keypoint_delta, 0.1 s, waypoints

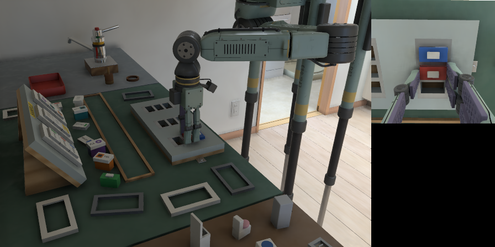R 5 489 873, 0 100 0, 43 0 -90, 42. Base. Camera 540, 0 47 88, 100 0 0

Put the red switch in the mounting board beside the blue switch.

R499506500507500490497500510 B500500500
